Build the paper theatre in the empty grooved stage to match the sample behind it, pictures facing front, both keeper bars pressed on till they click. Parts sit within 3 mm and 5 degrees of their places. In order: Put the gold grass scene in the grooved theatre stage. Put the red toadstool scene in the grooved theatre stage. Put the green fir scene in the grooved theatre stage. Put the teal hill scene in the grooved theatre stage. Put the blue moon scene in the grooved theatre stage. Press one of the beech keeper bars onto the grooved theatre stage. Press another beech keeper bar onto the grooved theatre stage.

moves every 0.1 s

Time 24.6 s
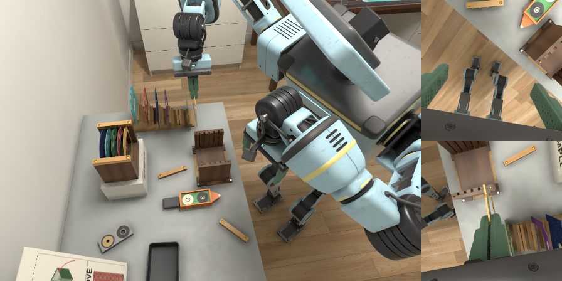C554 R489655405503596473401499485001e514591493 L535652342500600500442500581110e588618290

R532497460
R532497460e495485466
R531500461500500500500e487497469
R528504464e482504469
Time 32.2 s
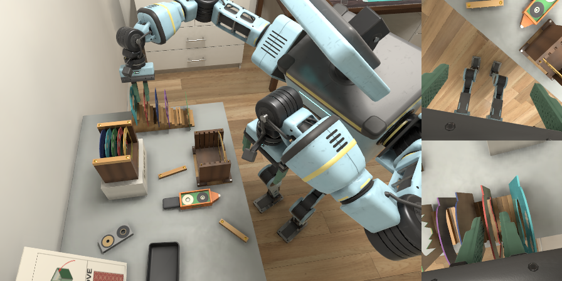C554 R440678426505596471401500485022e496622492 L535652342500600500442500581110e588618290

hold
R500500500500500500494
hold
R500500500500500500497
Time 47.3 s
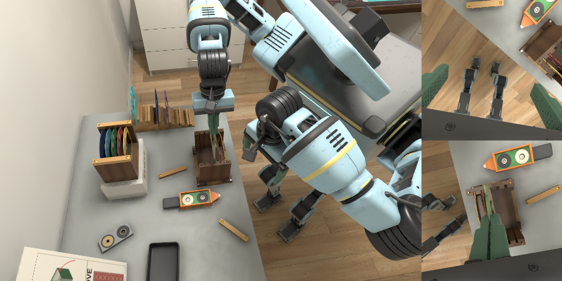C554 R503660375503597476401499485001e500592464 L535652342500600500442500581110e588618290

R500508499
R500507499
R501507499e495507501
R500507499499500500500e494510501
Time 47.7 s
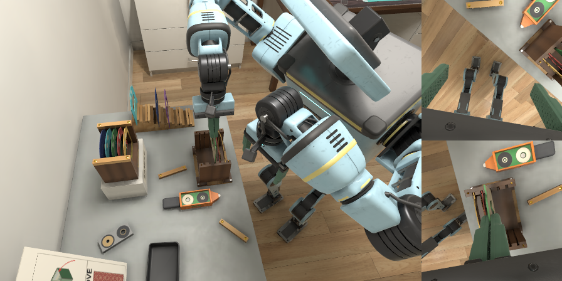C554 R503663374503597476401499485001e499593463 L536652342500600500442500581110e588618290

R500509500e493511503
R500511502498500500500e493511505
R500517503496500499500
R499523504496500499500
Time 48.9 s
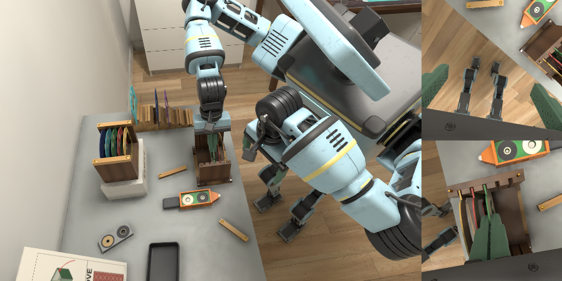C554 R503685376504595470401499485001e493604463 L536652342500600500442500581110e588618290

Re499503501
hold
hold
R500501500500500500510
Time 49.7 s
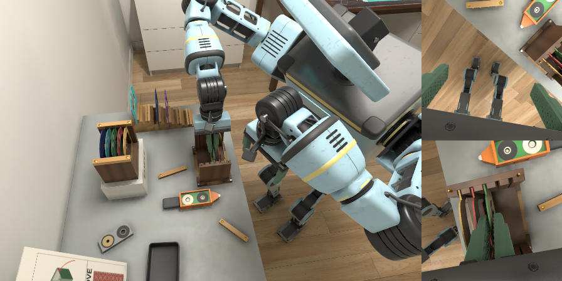C554 R503685376504595470401499485008e492604463 L535652342500600500442500581110e588618290

R500494500
R499488501
R494483504
R486480509500500500504
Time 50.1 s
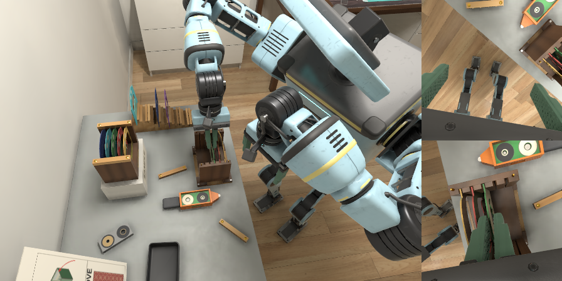C554 R501679377504595470401499485008e493603466 L536652342500600500442500581110e588618290

R474482517
R463487524
R457490528
R455490529500500500505e502516527
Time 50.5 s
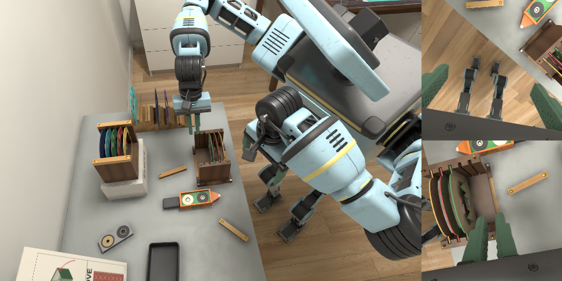C554 R485674387504595470401500485017e495607478 L535652342500600500442500581110e588618290

R455490529e502515523
R454490529501500500503e502513519
R454490529
R454490530
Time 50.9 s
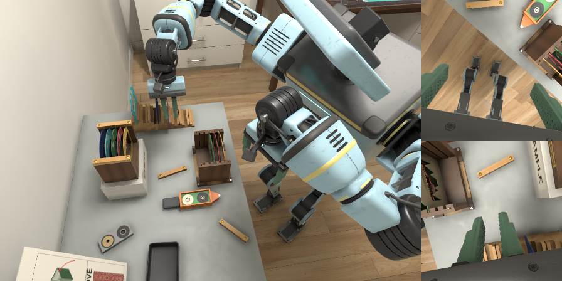C554 R466669400505596471401500485020e495613486 L535652342500600500442500581110e588618290

R454490530
R454490529
R454491529
R455491529500501500503
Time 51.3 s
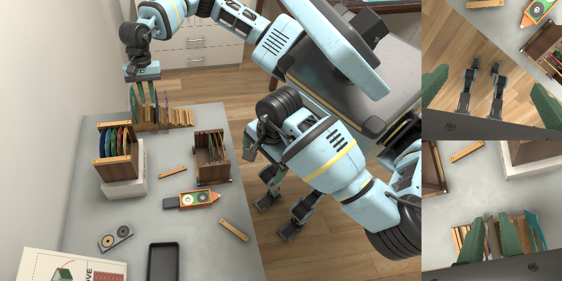C554 R446665414505596471401501485020e495614487 L536652342500600500442500581110e588618290

R456490529
R459491526
R469493519
R480496512e495502490
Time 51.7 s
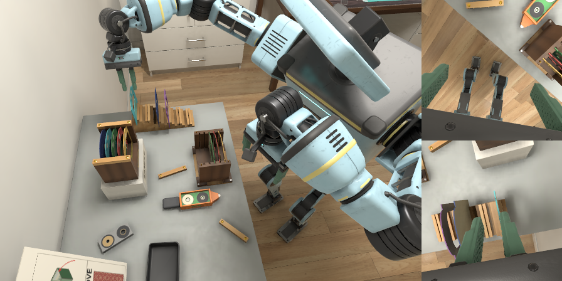C554 R432662423506595471401501486023e493614482 L535652342500600500442500581110e588618290

R490498506e498503496
Re499502499
hold
hold
R500505499
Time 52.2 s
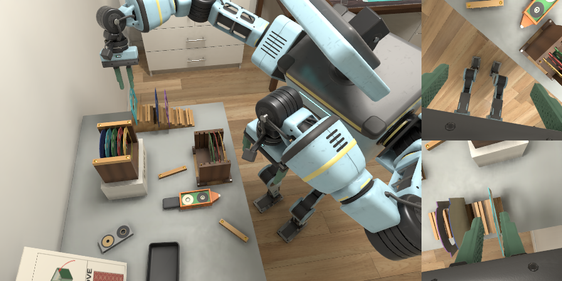C554 R430661425505596471401501486023e492615481 L536652342500600500442500581110e588618290

R500510500
R500517500
R501522500
R501524500
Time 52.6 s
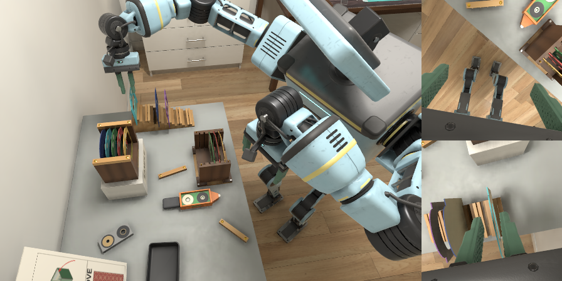C554 R430668424505596471401501486023e492617482 L536652342500600500442500581110e588618290

R500521500
R500515500
R500509500
R500504500
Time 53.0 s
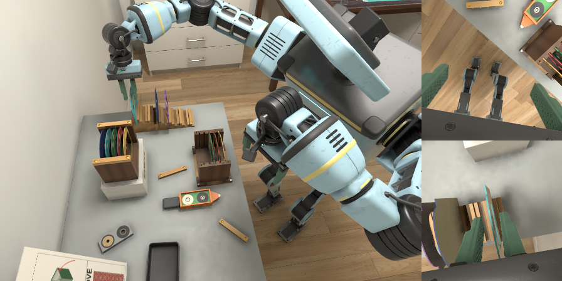C554 R430675425505596471401501486023e492620483 L535652342500600500442500581110e588618290

hold
hold
R500500500501500500492
hold
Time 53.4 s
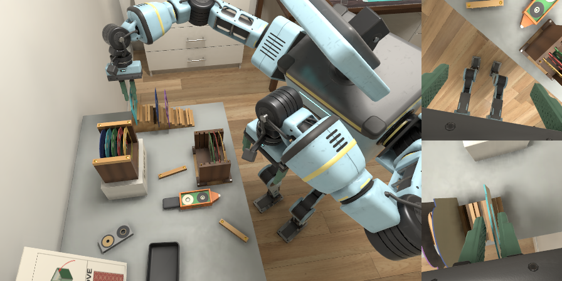C554 R430675425505596472401501486015e492620483 L535652342500600500442500581110e588618290

R500500500500500500492
hold
R500500500500500500497
hold
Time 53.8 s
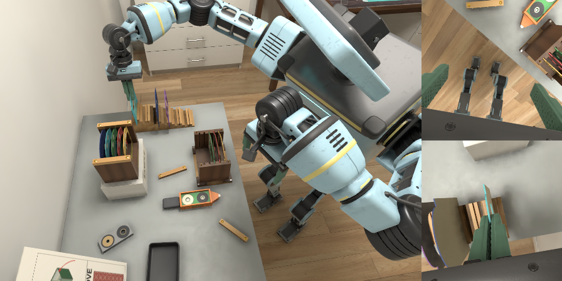C554 R430675425505596472401501486002e492620483 L535652342500600500442500581110e588618290

R500500500500500500497
hold
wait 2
R500499500
R500496500
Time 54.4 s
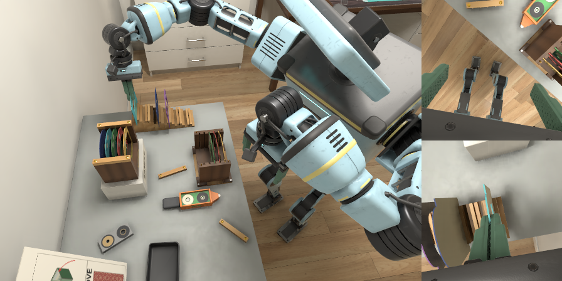C554 R430675425505596472401501486001e492620483 L536652342500600500442500581110e588618290

R500491500
R500485499
R500477499
R500470500
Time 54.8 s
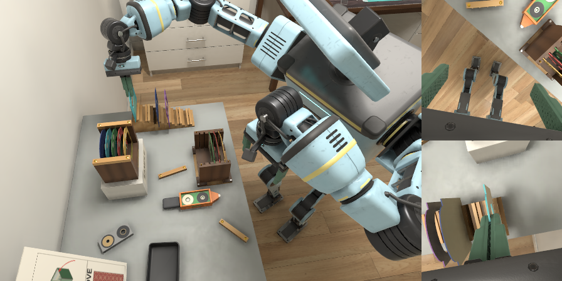C554 R430669424505596472401501486001e492617482 L535652342500600500442500581110e588618290

R500465500500499500500
R500464500
R500469500e501491493
R500479500e500495495
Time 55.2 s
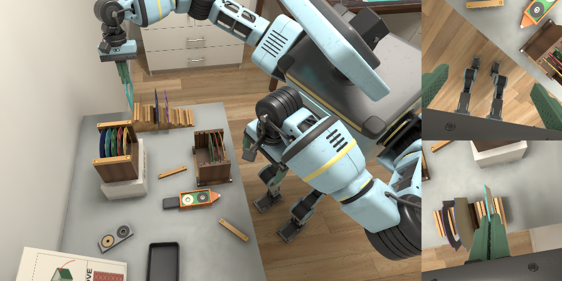C554 R430655424505596471401501485001e493612479 L536652342500600500442500581110e588618290

R500489500
R500495500
hold
hold
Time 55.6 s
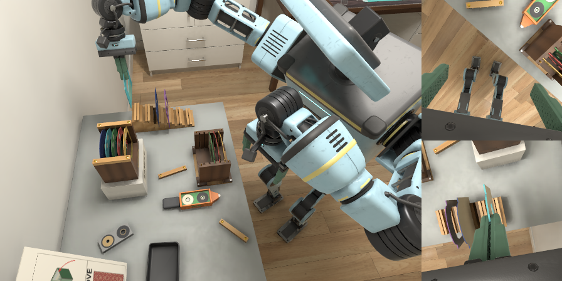C554 R430651425505596472401501485001e493611478 L535652342500600500442500581110e588618290

R509498493
R520496486
R532494478501500500500
R540494472
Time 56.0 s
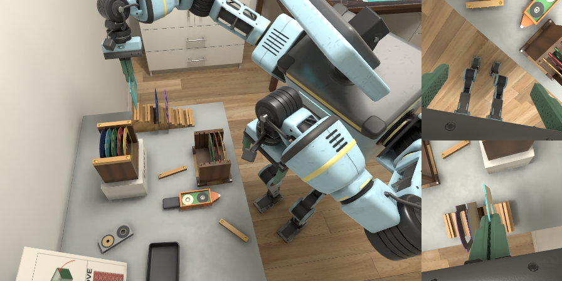C554 R438650419505596472401501485001e495609481 L535652342500600500442500581110e588618290

R545496468501500501500
R545500468e504495504
R545502468501500500500e502495499
R544503469e502493496
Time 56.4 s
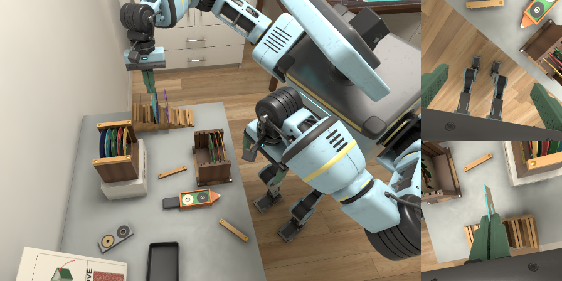C554 R457649405504596474401500485001e497606483 L536652342500600500442500581110e588618290

R545503468501500500500e502489492
R545504468e501488488
R545503468e501487484
R544504468501500500500e502486481
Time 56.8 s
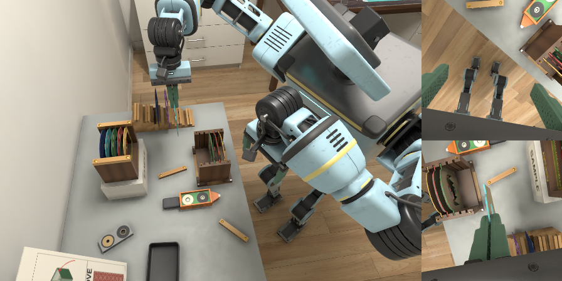C554 R476651391503597475401499486001e498601478 L536652342500600500442500581110e588618290

R544504468
R543505469
R538507473500500500500
R531509479501500500500
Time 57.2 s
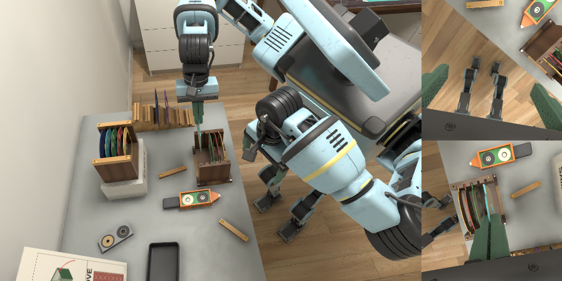C554 R494653378502597476401499486001e499594468 L536652342500600500442500581110e588618290

R519511487
R508513494
R502511499
R500507500
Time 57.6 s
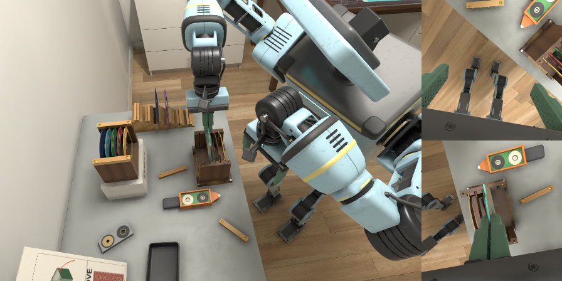C554 R499657374502597477401499486001e499593463 L536652342500600500442500581110e588618290

hold
hold
hold
R499502500
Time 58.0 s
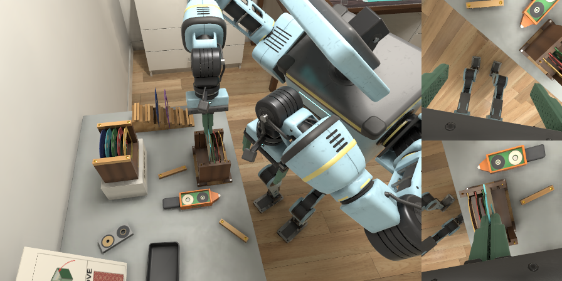C554 R499658374502597476401499486001e499593463 L536652342500600500442500581110e588618290

R499504500
R499506500
R500507500500500499500e495506500
R500507500
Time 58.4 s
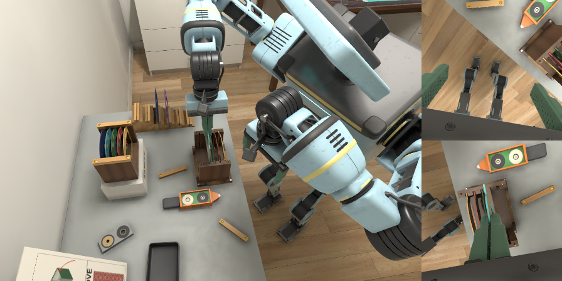C554 R499661374503597476401500485001e498595463 L536652342500600500442500581110e588618290

R499507499
R500507499
R501507499499500500500
R500509500
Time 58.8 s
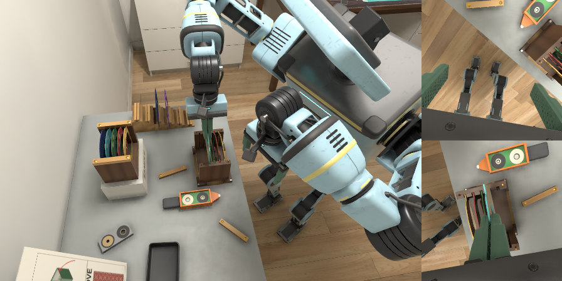C554 R499664374503597476401500485001e497596463 L536652342500600500442500581110e588618290

R500511502498500500500
R500517503496500500500
R499523504496500499500
R499529503497500499500
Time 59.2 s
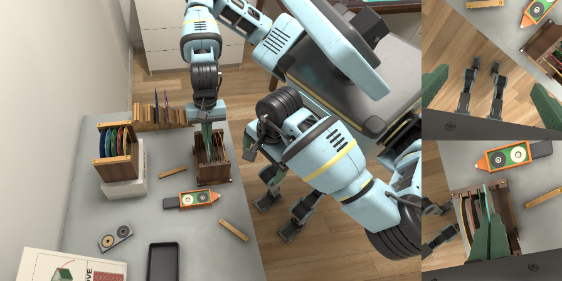C554 R498672375504596471401500485001e496599465 L536652342500600500442500581110e588618290

R500531501
R500528500
R500523500
R500515500
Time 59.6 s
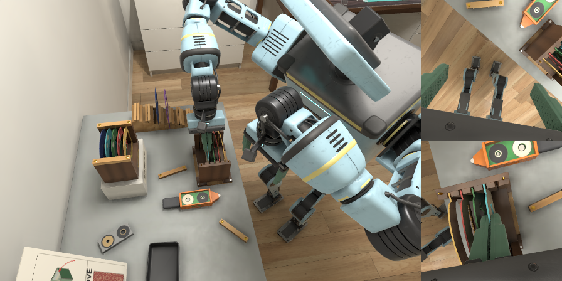C554 R498684375504596471401500485001e493602463 L536652342500600500442500581110e588618290

R500508500
R500503500e498504501
hold
hold
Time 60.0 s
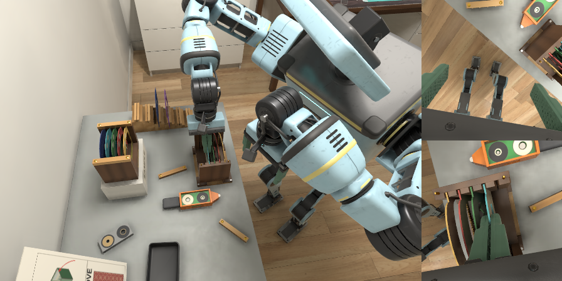C554 R498685375504596471401499485001e492604463 L536652342500600500442500581110e588618290

hold
R500501500500500500510
R500501500500500500508
hold
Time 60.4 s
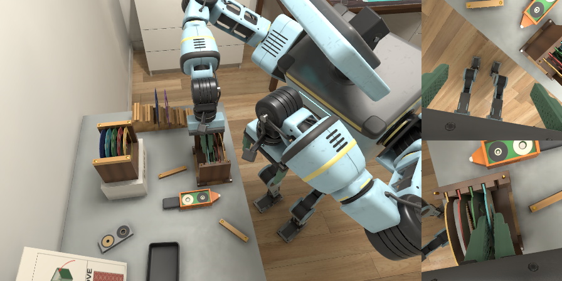C554 R498685375504596471401500485008e492604463 L535652342500600500442500581110e588618290

hold
R500496500
R500491500
R497485503500500500503
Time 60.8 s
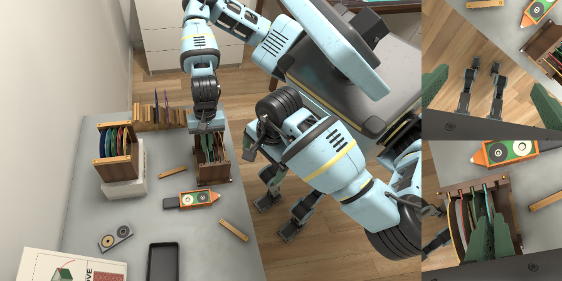C554 R498683375504596471401500485008e493603463 L535652342500600500442500581110e588618290

R492481507
R484480516500500500513
R475483526
R468487534
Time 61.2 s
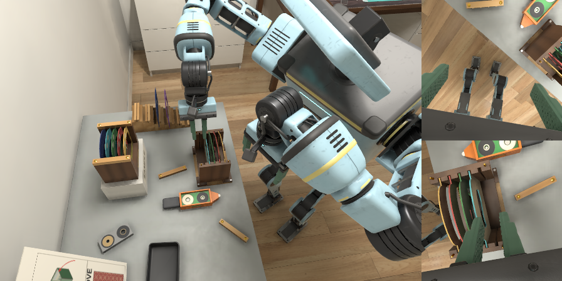C554 R490675384504596471401500485022e495604473 L536652342500600500442500581110e588618290

R465490537
R464492538
R463493539e506520532
R463494539e505521527
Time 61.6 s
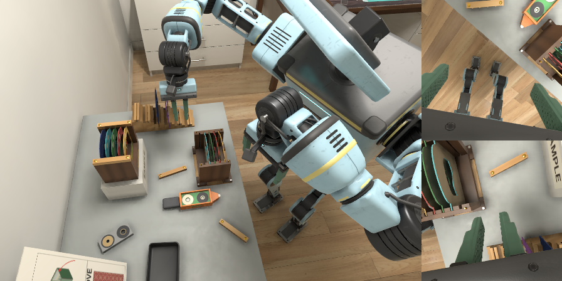C554 R475672401504596471401500485022e497611488 L536652342500600500442500581110e588618290

R462495539
R463495538
R464495537
R466495534
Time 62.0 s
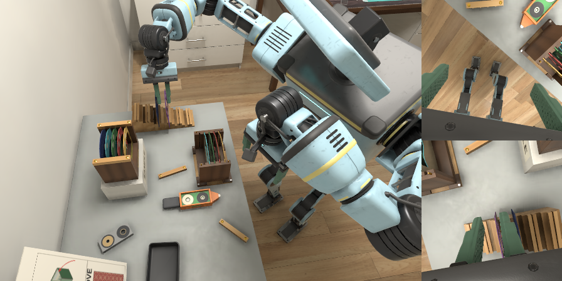C554 R459669417505596471401501485022e500618497 L536652342500600500442500581110e588618290

R469495531
R475495525
R484496517
R491498510
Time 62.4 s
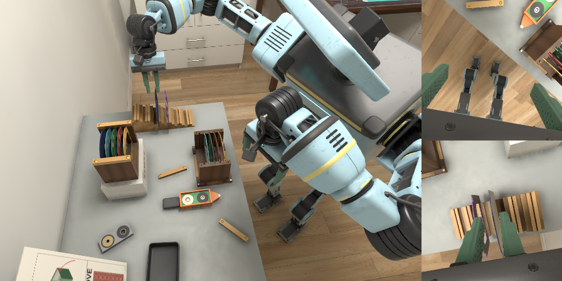C554 R450667427505596471401501485022e501619499 L535652342500600500442500581110e588618290

hold
hold
hold
hold
R500504500
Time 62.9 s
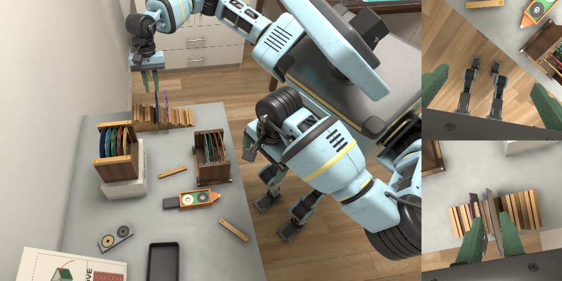C554 R450667427505596471401500485022e501619499 L535652342500600500442500581110e588618290

R500510500500500499500
R500517500
R499522499
R500524500
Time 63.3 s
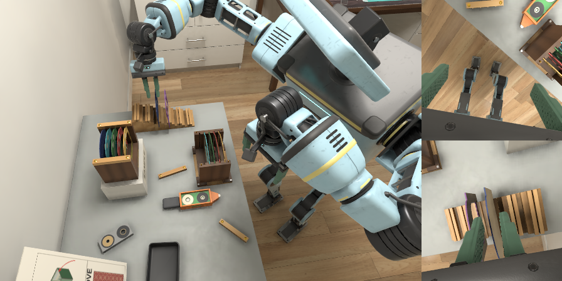C554 R450675427506596472401501485022e500621499 L535652342500600500442500581110e588618290

R500521500
R500515500
R500509500
hold
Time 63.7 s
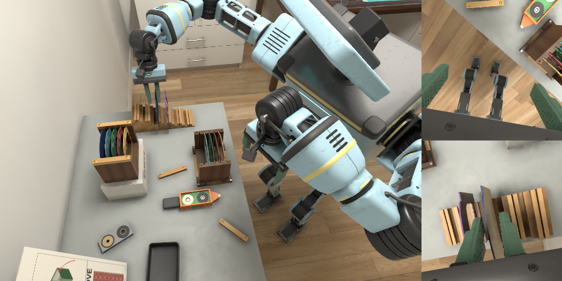C554 R450681427505596471401501485022e500623499 L535652342500600500442500581110e588618290

R500501500
R500500500500500500492
hold
R500500500500500500492
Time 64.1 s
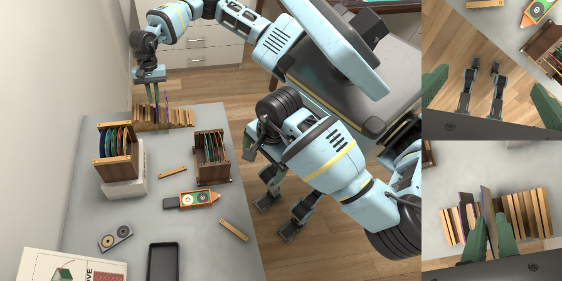C554 R450681427505596471401501485013e500623499 L535652342500600500442500581110e588618290

R500500500500500500494
hold
R500500500500500500497
hold
